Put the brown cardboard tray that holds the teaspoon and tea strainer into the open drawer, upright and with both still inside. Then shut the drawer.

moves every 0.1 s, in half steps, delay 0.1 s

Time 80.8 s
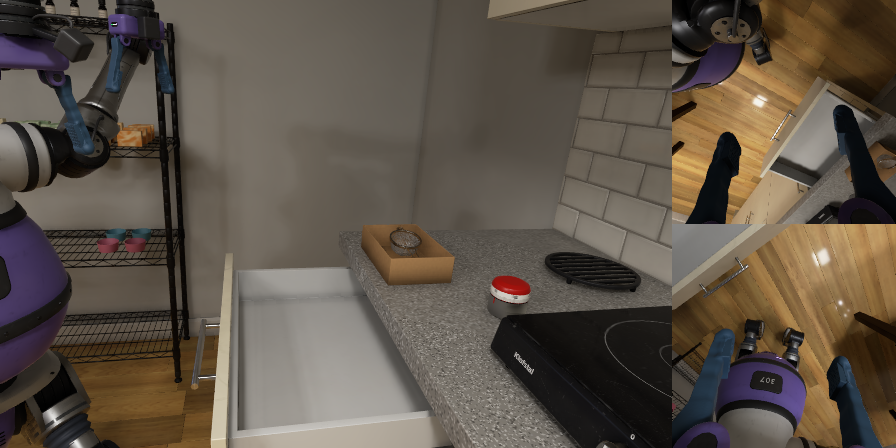C518 R412530375500600500445500417100e341489340 L405515468500600500555500583100e373487537

hold
R500504500 L500504500
R500518500e500518500 L500518500e500518500
R500534500e500536500 L500534500e500536500
R500546500e500544500 L500544500e500544500
R500552500e501544496 L500552500e502544502
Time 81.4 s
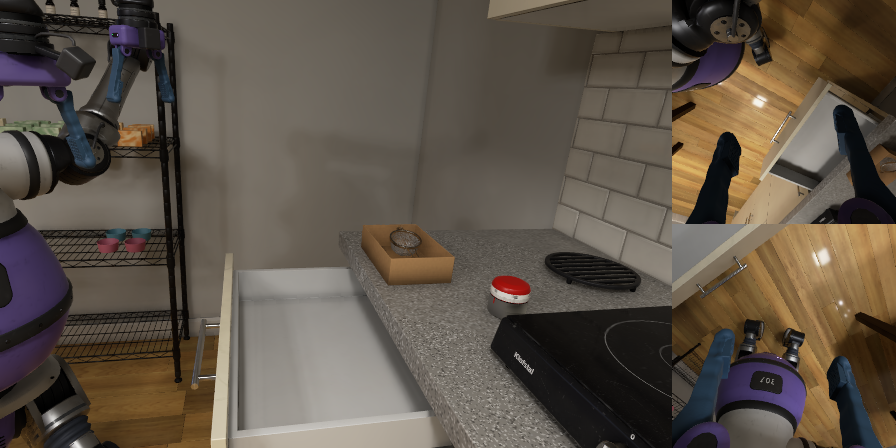C518 R412538375500600500445500417100e341496339 L405522468500600500555500583100e374494537

R500548500e501542496 L500550500e502544502
R500542500e500540500 L500542500e502542500
R500538500e500540502 L500536500e500540500
R500540500e500542500 L500538500e500540500
R500536500e500540502 L500536500e498538498
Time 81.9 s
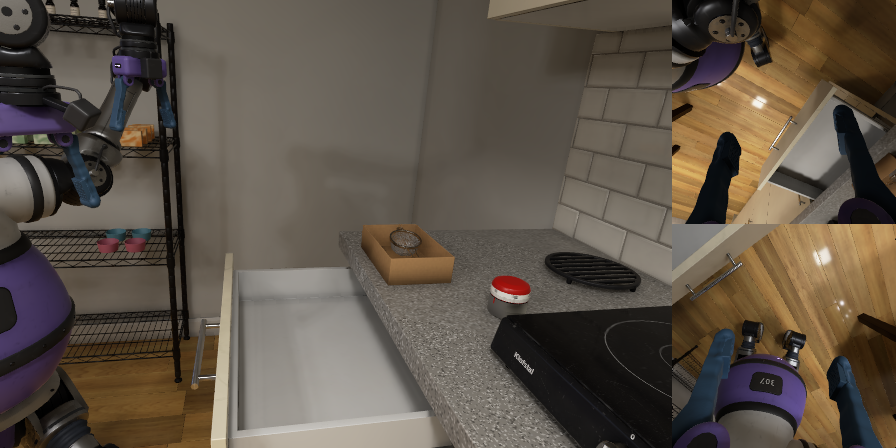C518 R412551375500600500445500417100e341507339 L405536468500600500555500583100e374505537

R500524500e499534504 L500524500e497532495
R500508500 L500508500
hold
hold
hold
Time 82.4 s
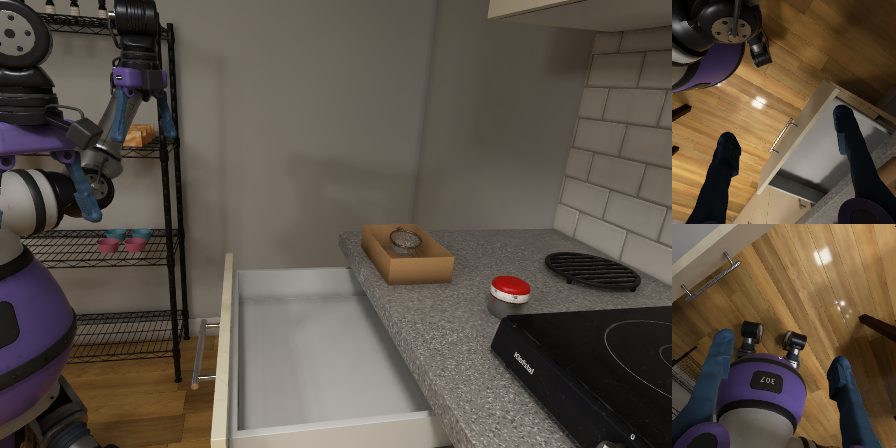C518 R412553375500600500445500417100e341512340 L405537468500600500555500583100e373509537

hold
L513504499500492500500e516506502
L527508498500484498495e533508501
L544512498500476498500e543510500
L554514496500468498491e536504494
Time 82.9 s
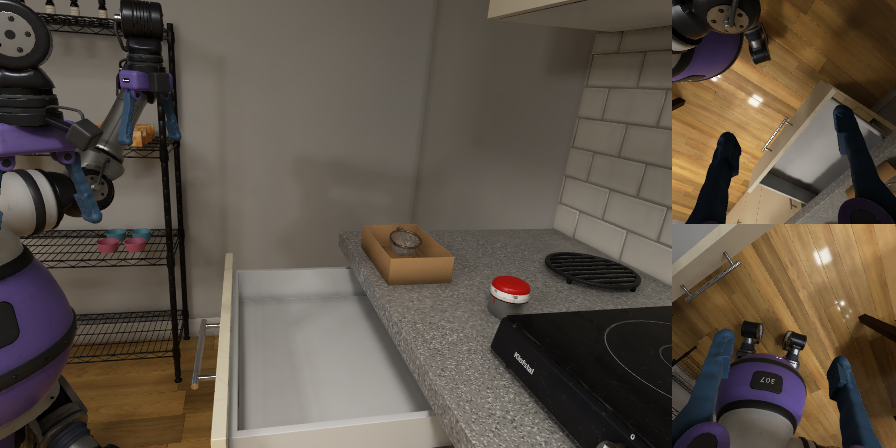C518 R412553375500600500445500417100e341512340 L410539468501600500545499589100e380511537

L559514495500464498500
L561514495499464496497
L561514495499464496500e516492485
L560516497499464496496e531500489
L561516495499464496500e530500486
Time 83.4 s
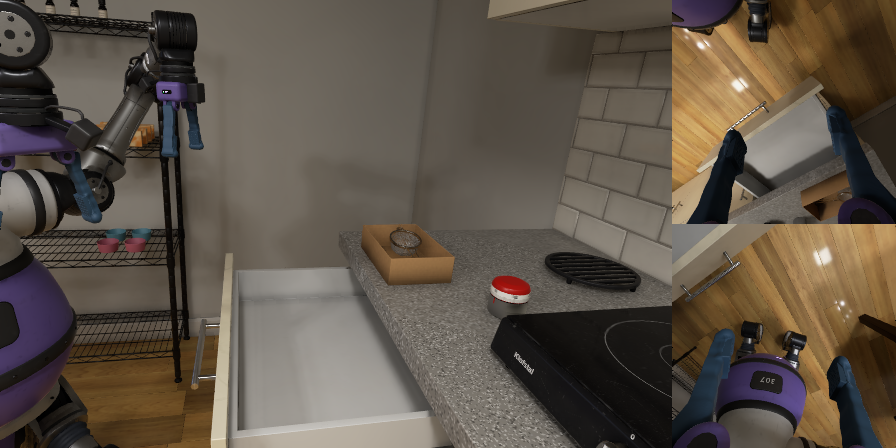C518 R412553375500600500445500417100e341512340 L429544466503600501508499600084e386509533

L561514495499464496496e522494483
L559514495499464496500e530500484
L561516495499464496497e532504485
L562516496499466496500e523496481
L559514495499466496496e525496481
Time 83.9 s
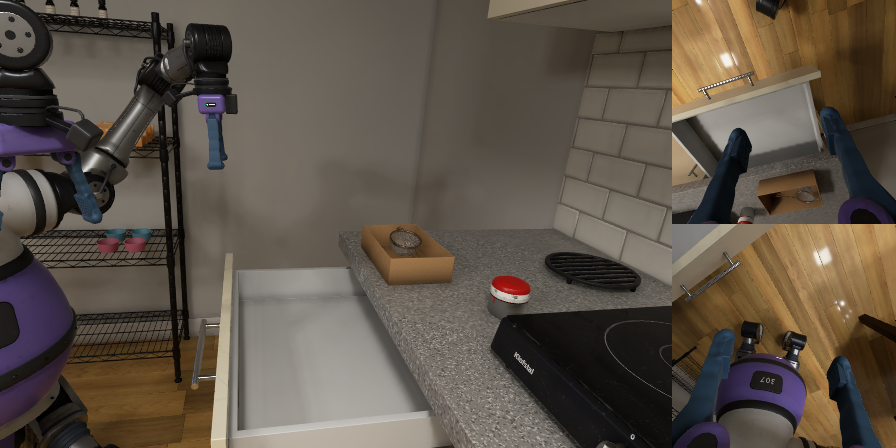C518 R412553375500600500445500417100e341512340 L446548465506600501474500596073e394509527

L559514495497464493500e530504484
L560516497497464495497e536512486
L560514497497464495500e533506481
L561514495497464495496e532504478
L559514495497464495500e529502474
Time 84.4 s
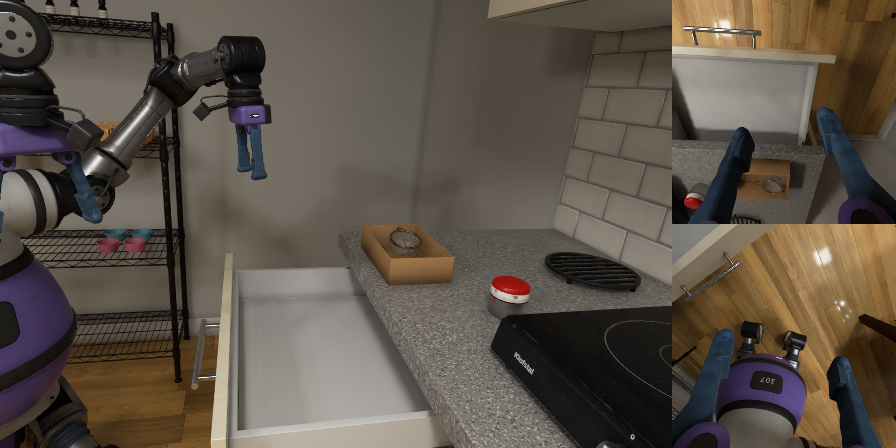C518 R411553375500600500445500417100e341512340 L461551464509600502445503583066e403510522

L561516495497464495496e531506474
L561514495497466495500e534510477
L561514495497466495497e537516480
L561516495497464495500e534512475
L561516495495464495496e531512474
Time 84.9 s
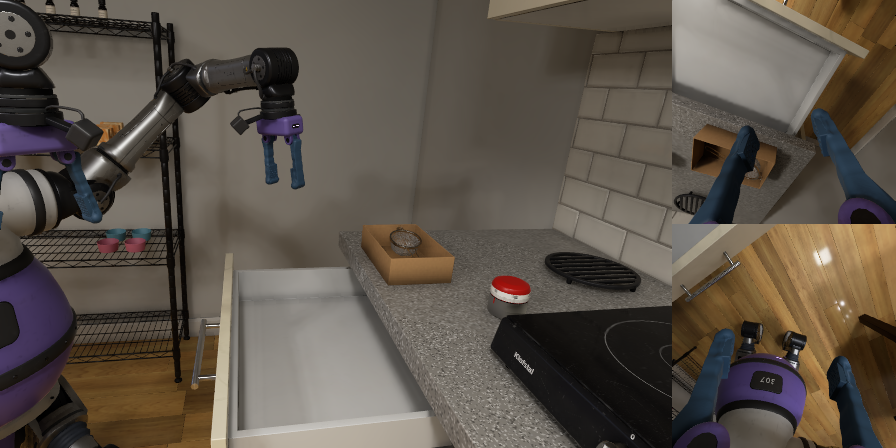C518 R412553375500600500445500417100e341512340 L478556463511599503420508559059e413513514

L561514495495464495500e531516474
L560514497497464495497e535520473
L561516495495466495500e533518471
L561516495495466495496e528514465
L561516495495464495500e533520464
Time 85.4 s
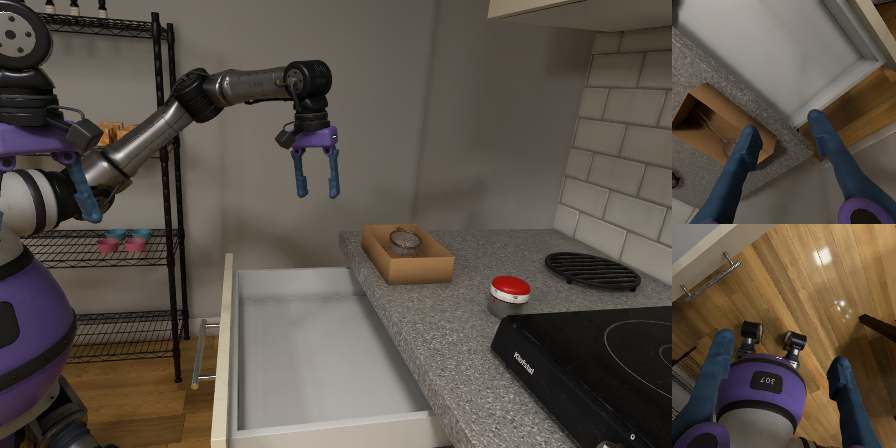C518 R412553375500600500445500417100e341512340 L497560462514599503404513524048e422517505

L563518494495464493500e535526465
L564522496495466495500
L564526496495466495496
L562530496495466495500
L560530497495468495500
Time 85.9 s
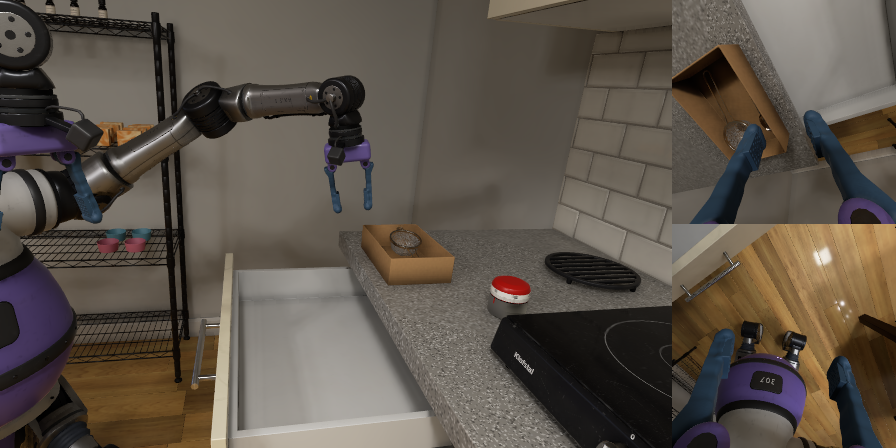C518 R412553375500600500445500417100e341512340 L513566461517599504402517493044e432525492

L548526499497476495500
L531520497497486495500
L515508497498494498500
L504502501
hold
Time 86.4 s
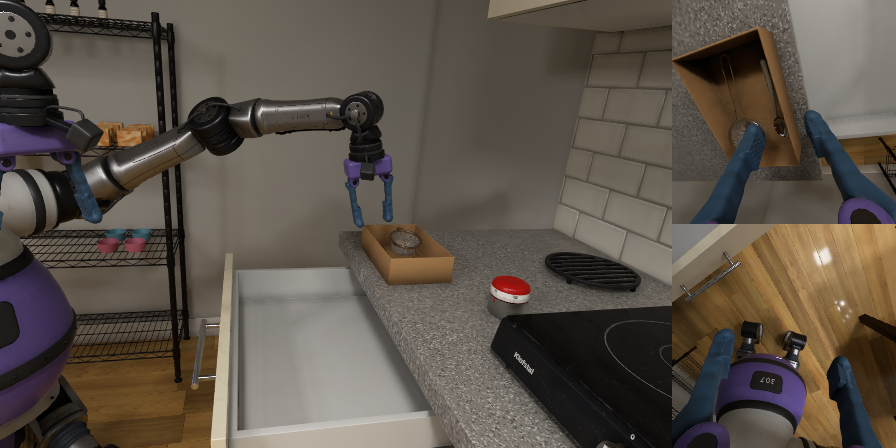C518 R412553375500600500445500417100e341512340 L521571460518598504404519480044e436531485

hold
L508516500
L514534501
L512544501
L508546502500500498500
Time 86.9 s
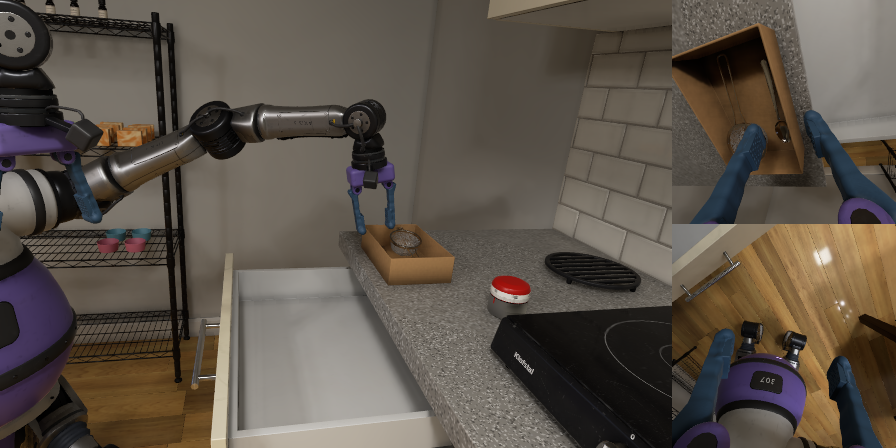C518 R412553375500600500445500417100e341512340 L523578460519598504404519480044e438533485

L504544501
L502542500
L500538500
L500530500
L500516500
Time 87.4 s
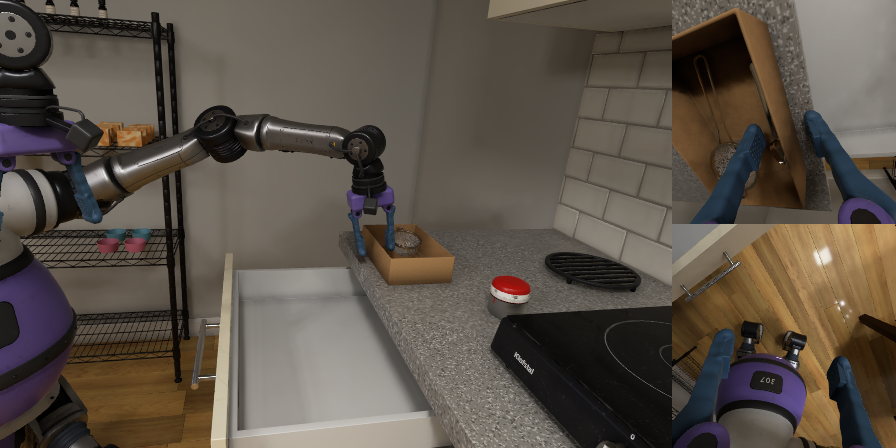C518 R412553375500600500445500417100e341512340 L523588461519598504404520480044e438535488

hold
hold
L500500500498500500460
L500500500498500500460
L500500500500500500460
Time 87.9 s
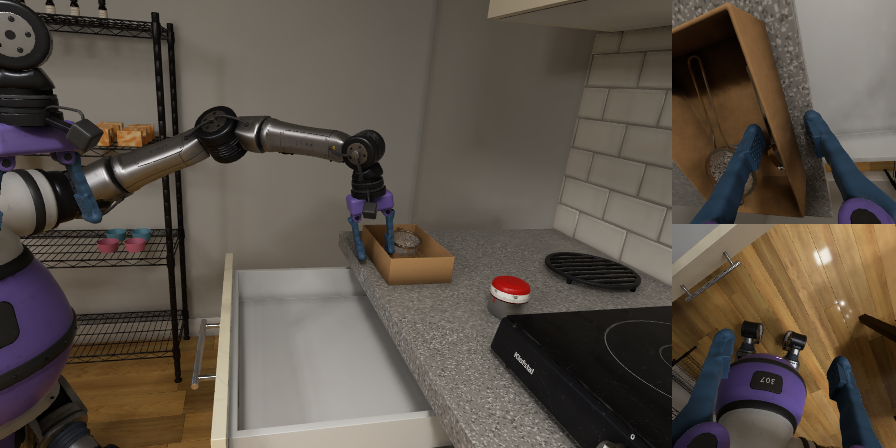C518 R412553375500600500445500417100e341512340 L523589461519598503404520480042e438535489

L500500500500500500460
L500500500500500500478
hold
L498496500
L498486500
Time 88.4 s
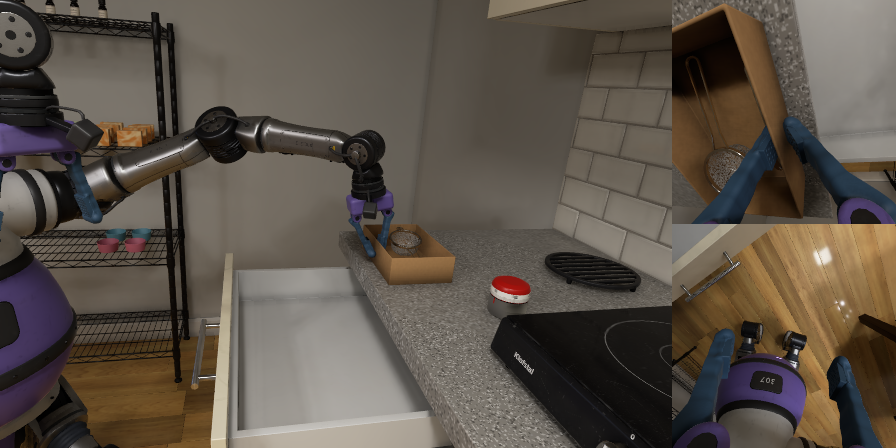C518 R412553375500600500445500417100e341512340 L523589461519598503404519480002e438535489

L496476499
L494468499
L492466498
L492472498
L494482499
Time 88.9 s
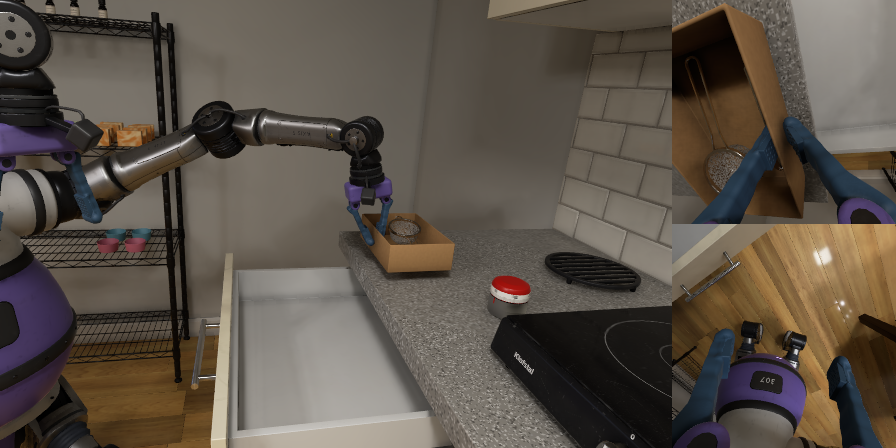C518 R412553375500600500445500417100e341512340 L521580460519598503404520480002e437532488

L498490500
L500496500
hold
hold
L485500493
L469500483
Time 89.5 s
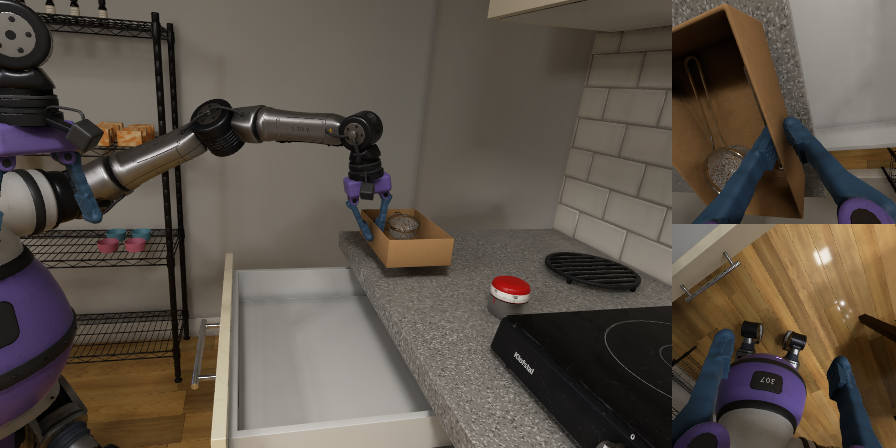C518 R412553375500600500445500417100e341512340 L521580460519598503404519480002e436531489

L452498475500500502500
L438498467499500504500e484482535
L425500458499500504500e485488540
L418500455e482482533
L415498452499498504500e485488529
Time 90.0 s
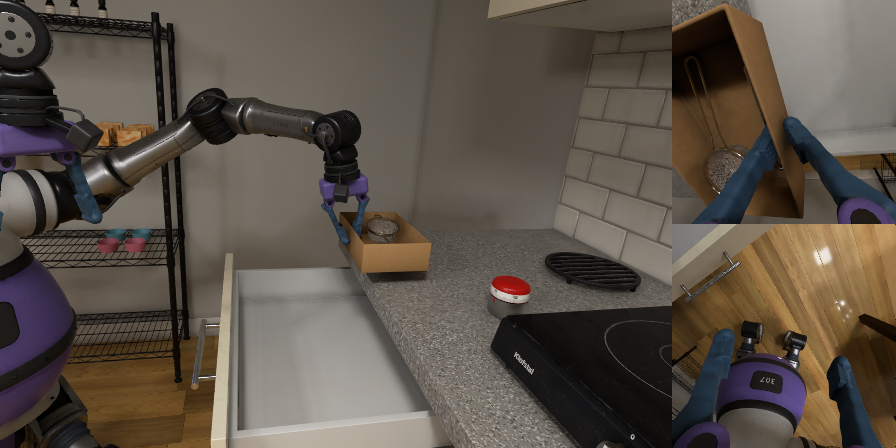C518 R412553375500600500445500417100e341512340 L504580451517598503404518480002e430525499

L416498454e489492522
L421506458
L427512459500500502500
L444528467
L460544477500500502500e509514506
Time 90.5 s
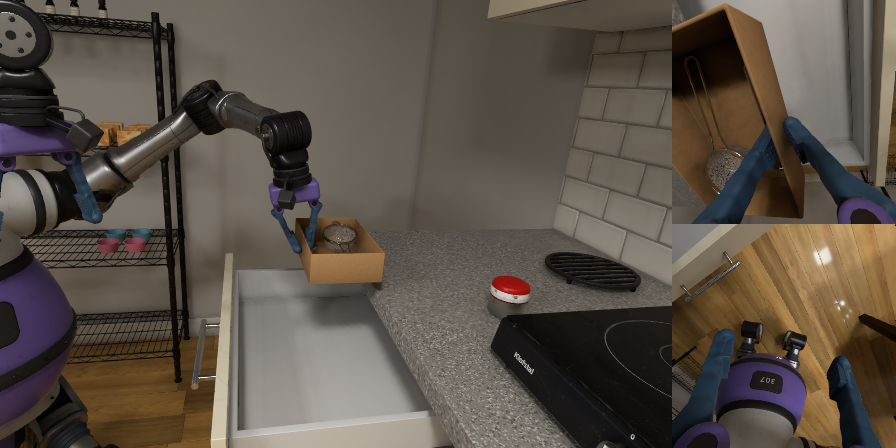C518 R411553375500600500445500417100e341512340 L483582439516599503404517479001e427521502

L476562488e520534511
L489574495e519532508
L497578497e516526500
L498578498e517524496
L500578500
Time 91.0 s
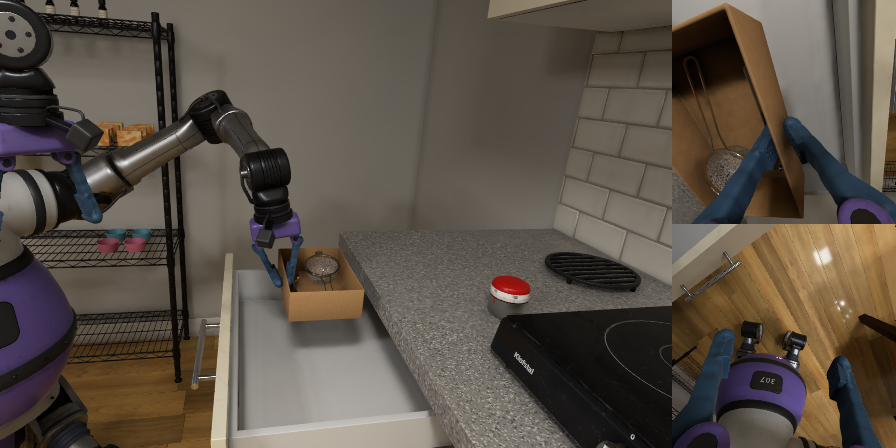C518 R412553375500600500445500417100e341512340 L478603436515599503403516479001e432529503

L500578502
L500574500
L500568500500500500500
L500552500
L500538500
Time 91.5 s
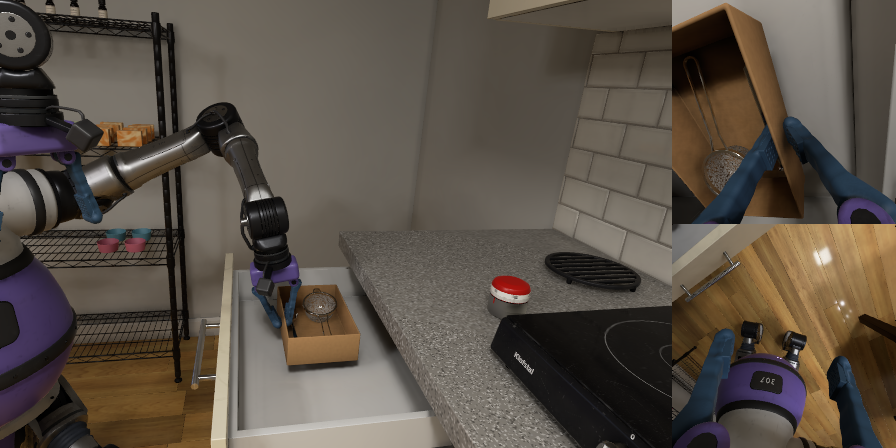C518 R412553375500600500445500417100e341512340 L478621436515599503403515479001e436535500

L500526500
L500516500
L500508500
hold
hold
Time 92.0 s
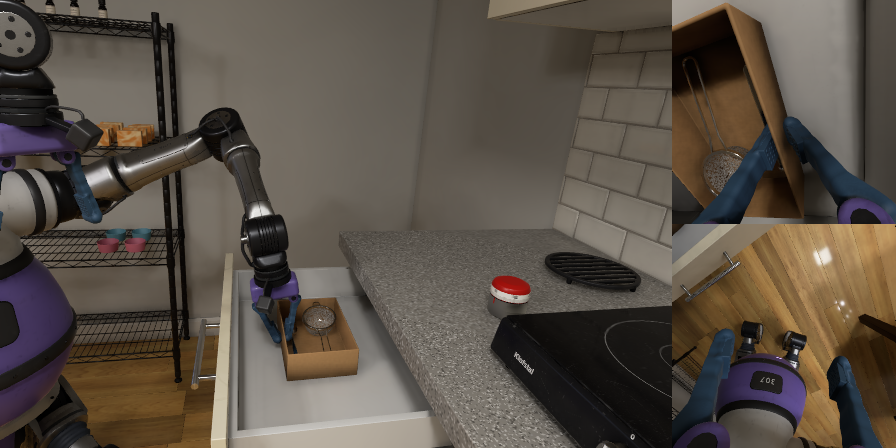C518 R411553375500600500445500417100e341512340 L478626436515599503403515479001e437537499

L500500500
hold
hold
hold
L500500500500500500530
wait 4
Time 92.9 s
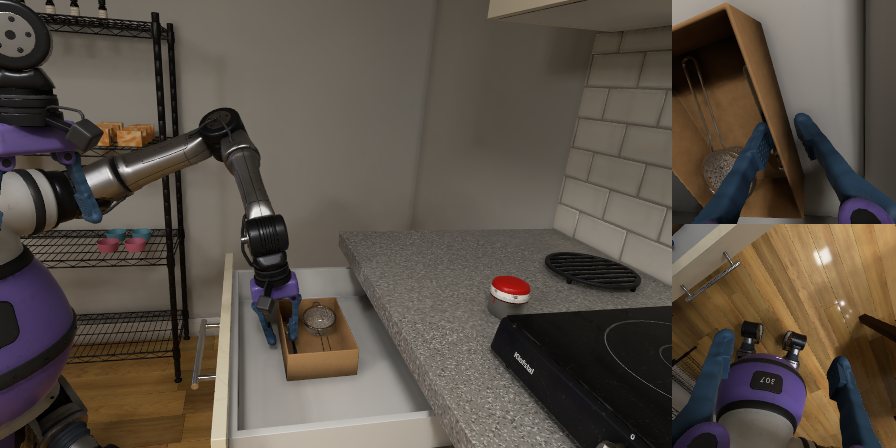C518 R412553375500600500445500417100e341512340 L478626436515599503403515479036e437537499

L498486500
L496466499
L492450500
L490442500
L482434498
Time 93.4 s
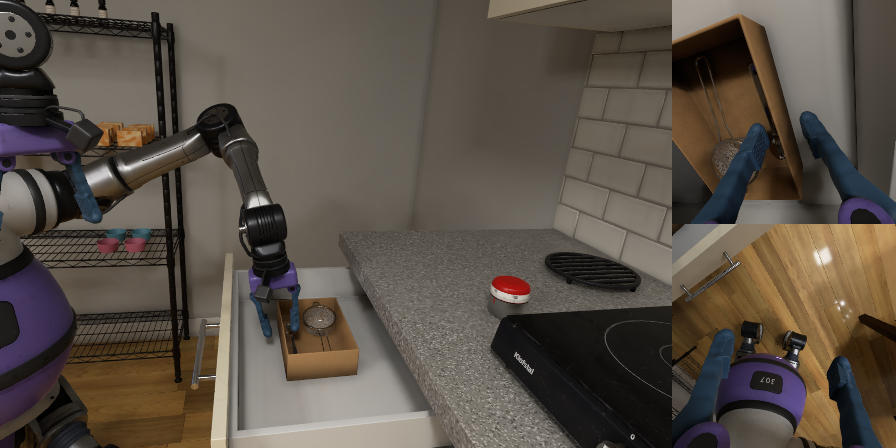C518 R412553375500600500445500417100e341512340 L477618436515599503403515479036e434532501

L467426499500500500496
L451428499
L437434498502500500487e474472525
L421452496
L407474495500500500490
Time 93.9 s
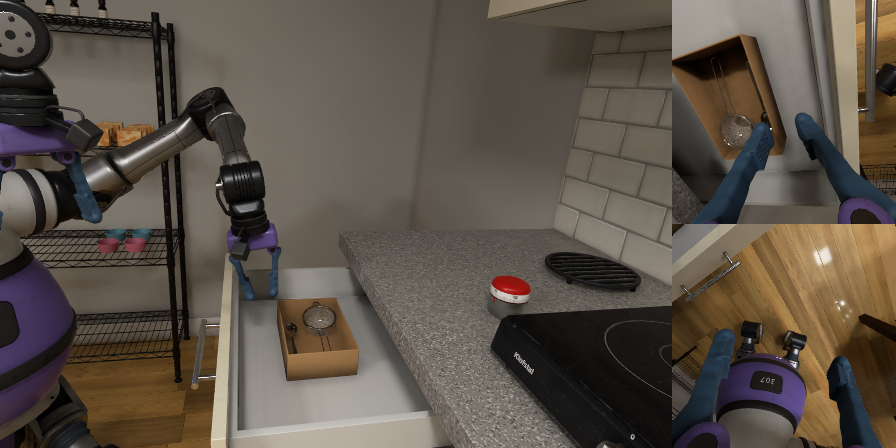C518 R412553375500600500445500417100e341512340 L461598435516599503404516479023e427524507

L398490495
L396498497502500500494
L400506496
L407516495500500500495e492486492
L429540498e512510491
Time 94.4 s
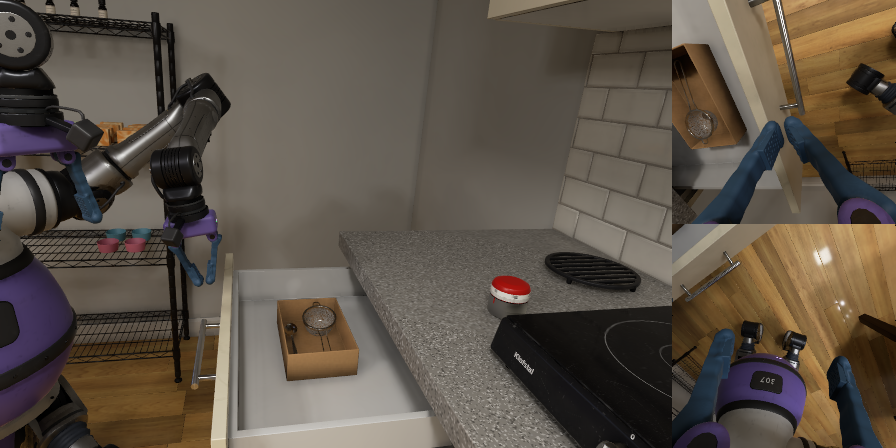C518 R411553375500600500445500417100e341512340 L436598434517598503404518480000e422518508

L455562498e528526484
L480578499e534530477
L498582500e542546479
L506582501500502502500e541554483
L508582502e532542478
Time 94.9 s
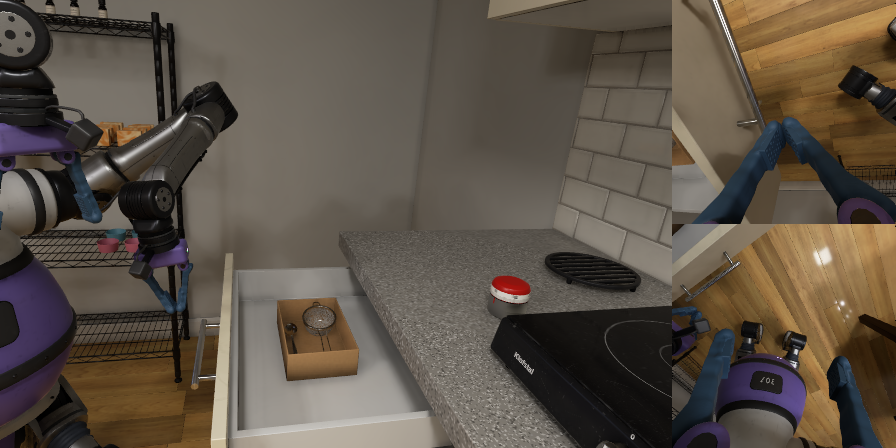C518 R412553375500600500445500417100e341512340 L429619434516599504403517480000e431528503

L506564501e521526478
L502544500e514516483
L502524500e506510491
Le502504498
hold
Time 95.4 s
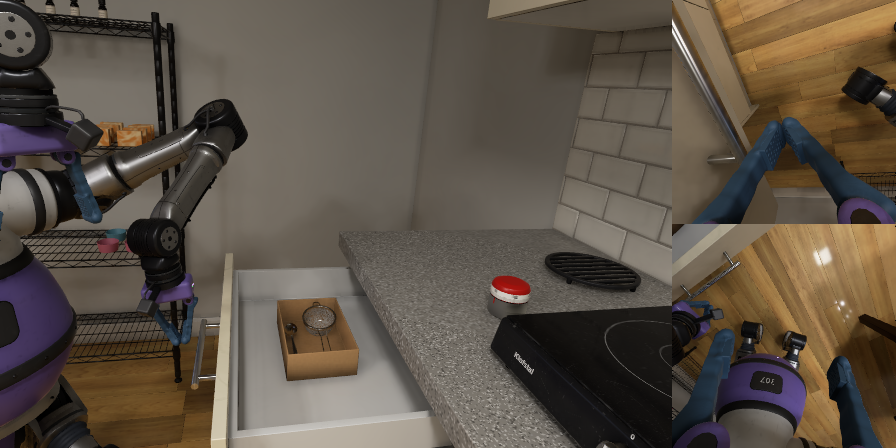C518 R412553375500600500445500417100e341512340 L430630435516599503403517480000e435532499

hold
L514500503500500498500
L527498506
L531498507500500498500
L534500506501500496500
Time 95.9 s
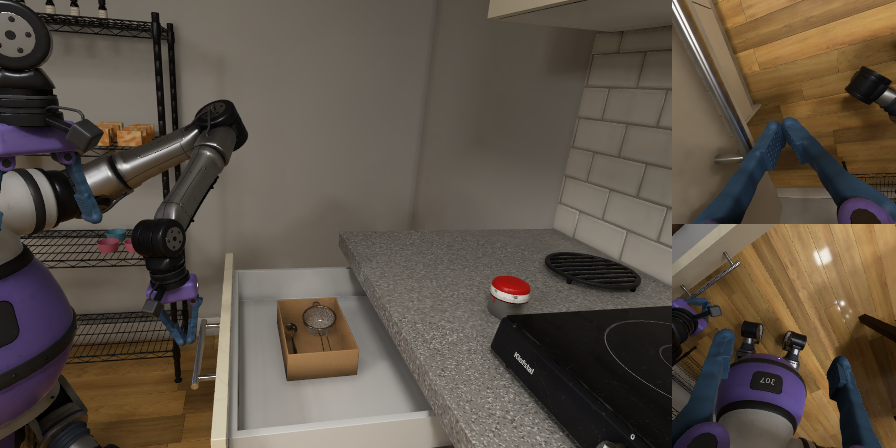C518 R412553375500600500445500417100e341511339 L434630436517598503404518480000e435533501

L545500508502500492500
L559502511502500490500
L575502515503500486500
L585502515504500484500
L591502517504500484500
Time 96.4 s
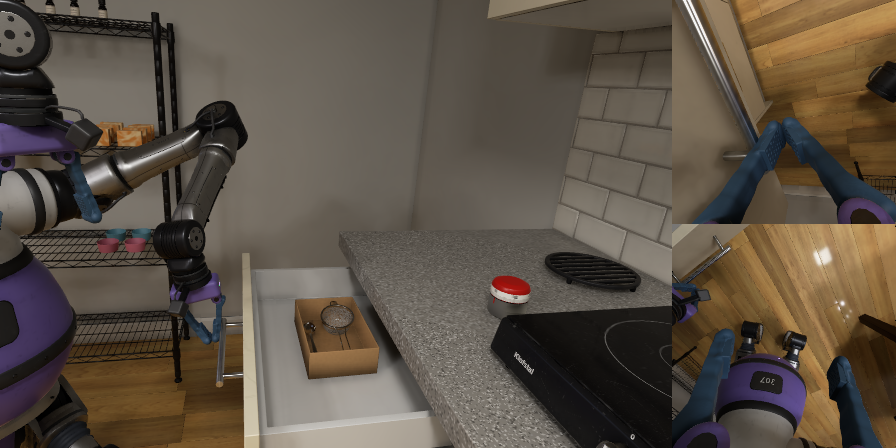C518 R411553375500600500445500417100e341511339 L451630439528596506406528481000e435533503

L593502517502500484500e502514511
L593502517502500484500e504516511
L592502519504500484500
L592502519504500482500
L590502518504500482500
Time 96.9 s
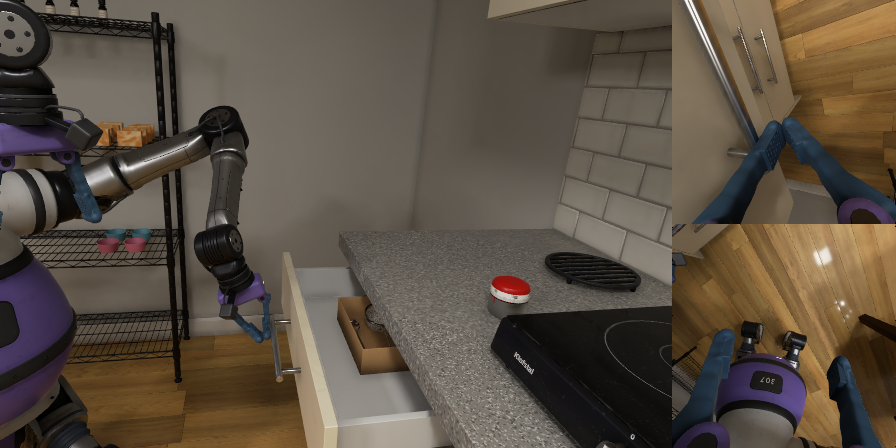C518 R411553375500600500445500417100e341512340 L473631444541591508411541482000e436537504

L590502518504500484500
L588502518504500484500
L586502518504500484500
L582502517504500484500
L571502514503500486500
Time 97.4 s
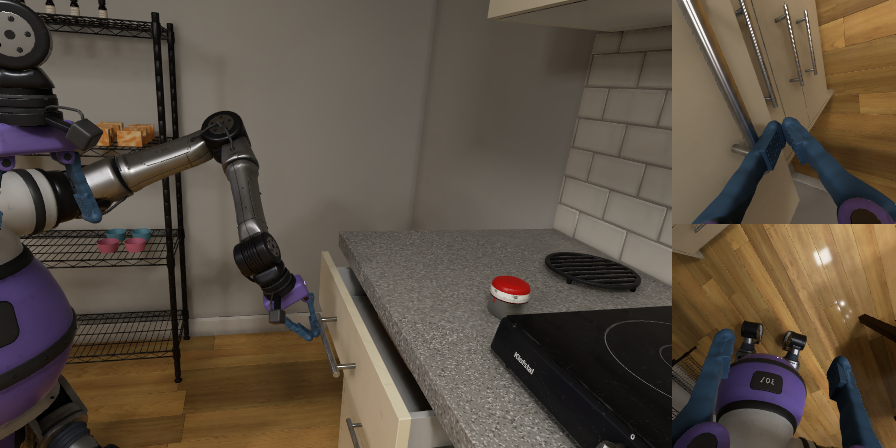C518 R411553375500600500445500417100e341512340 L498631449554583511418555483000e438540500

L555502510500500490500
L541500507500500492500
L533500508501500494500
L527500506501500494500
L521500505
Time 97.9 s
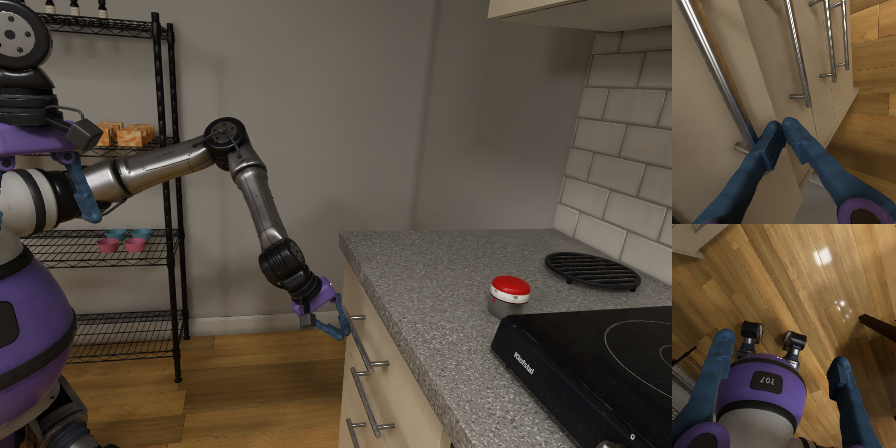C518 R412553375500600500445500417100e341512340 L512631451561578513424563484000e440542497

L512500503
hold
hold
hold
hold
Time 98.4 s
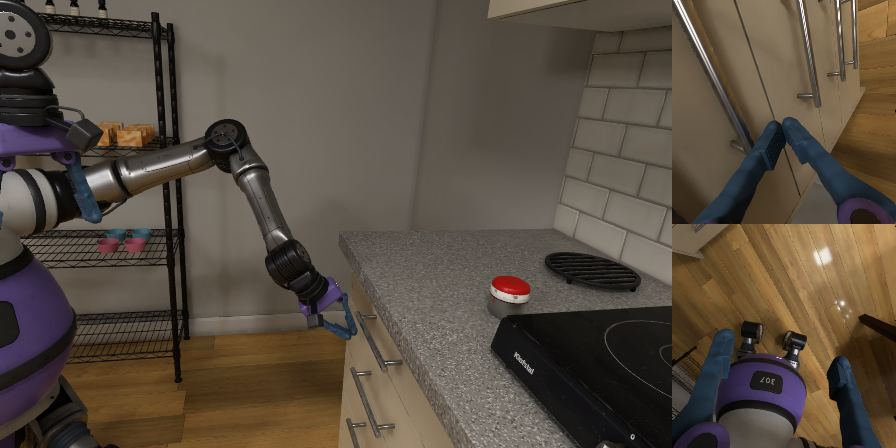C518 R412553375500600500445500417100e341512340 L513631452562578513424563484000e440543497

hold
hold
L479498495500500500512
L453496491500500500540e494494515
L433484487500500500540e489484520
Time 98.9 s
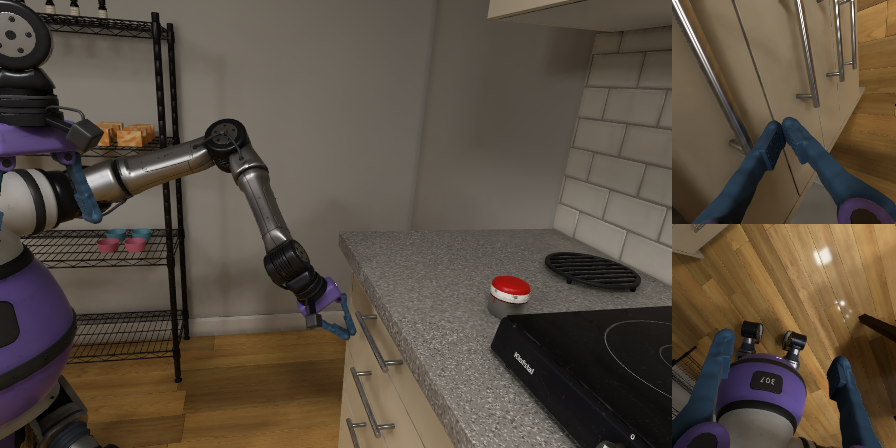C518 R412553375500600500445500417100e341512340 L510631451562578513424563484000e439542499

L424470485500500500540
L424454485500500500540
L429448486500500500540
L445458490502500500533
L464474494
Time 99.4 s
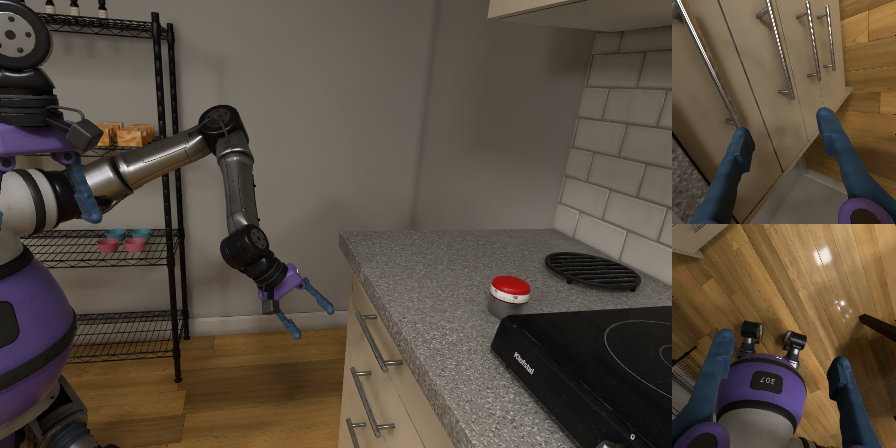C518 R411553375500600500445500417100e341512340 L490621447562577512424564485089e434533504

L482488496
hold
hold
hold
hold
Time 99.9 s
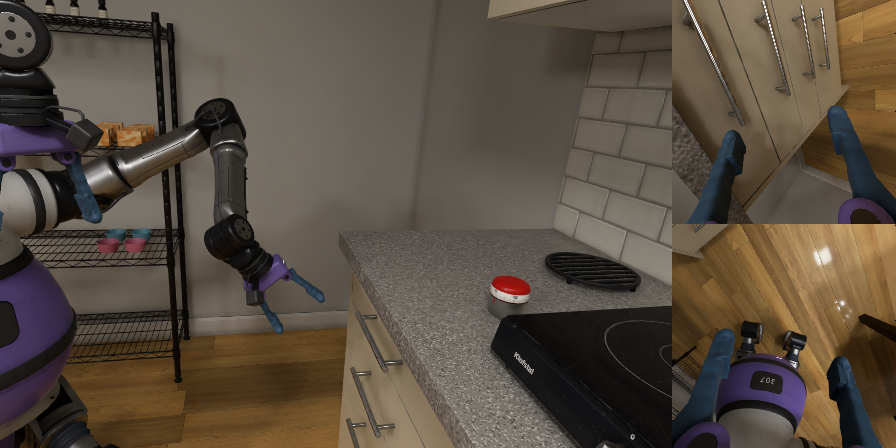C518 R412553375500600500445500417100e341512340 L487618446562577513424563485090e433532504

hold
hold
hold
hold
hold
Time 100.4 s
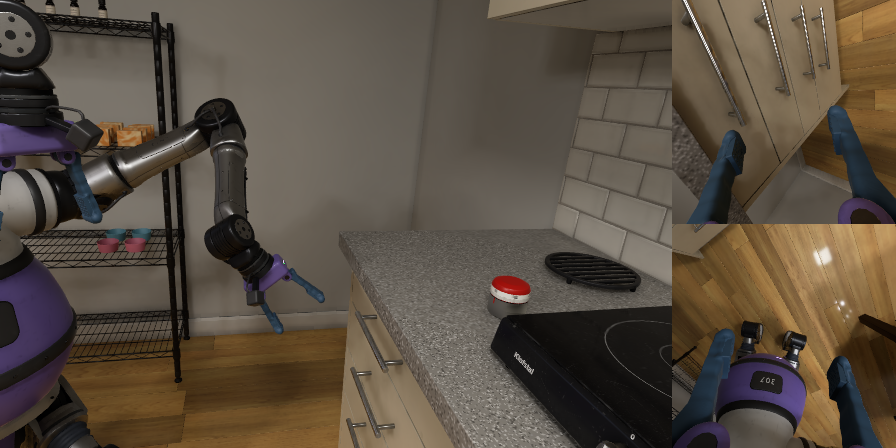C518 R412553375500600500445500417100e341512340 L487618446562577513424563485090e433532504

done
